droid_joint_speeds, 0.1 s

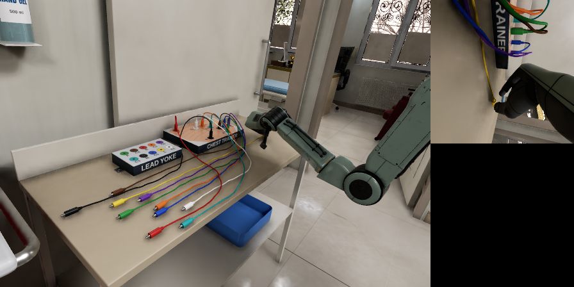R joints -13 8 105 -43 -61 -19, 678 -35 30, 30 -76 -57, 95 30 10, 9, tips 20 36 149, 21 76 150, 8 52 89, -13 48 80. Torso joints 548. Base. Camera -114 749 424, 76 -52 -40, -53 -85 9

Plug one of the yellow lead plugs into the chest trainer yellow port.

[0.12, -0.01, -0.12, 0.07, 0.20, -0.03, 0.89, 0.000, 0.000, 0.000, 0.000, 0.000, 0.000, 0.000, 0.000, 0.000, 0.000, 0.000, 0.000, 0.000, 0.000, 0.000, 0.00]
